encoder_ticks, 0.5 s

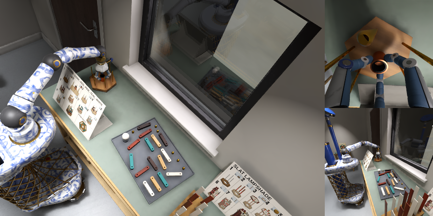R joints -25 69 -31 51 32 66 115, 674 133 66, 0 1 -100, -45 -89 -1, 33, tips 0 -24 145, 23 9 145, -20 15 146. Torso joints 584. Base. Camera 64 -828 1423, 47 30 -83, 71 -69 15
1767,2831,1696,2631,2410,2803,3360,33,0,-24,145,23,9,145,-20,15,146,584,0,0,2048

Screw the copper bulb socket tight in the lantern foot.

1751,2809,1694,2680,2412,2782,3367,19,0,-13,140,1,9,137,-8,-3,137,584,0,0,2048
